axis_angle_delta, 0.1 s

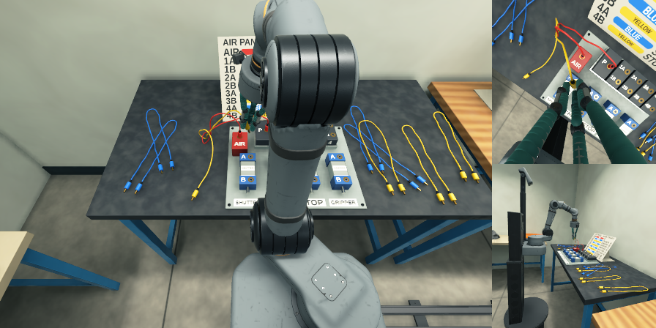R 501 160 193, 13 16 -98, 98 -19 10, 16. Base. Head 0 55. Camera 11 169 689, 57 0 -82, 0 -100 0

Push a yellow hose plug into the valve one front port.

position: 3.0 -5.5 0.2; rotation: 0.58 -0.46 0.67 12.0; gripper: 0.0
base: 0.0 0.0 0.0
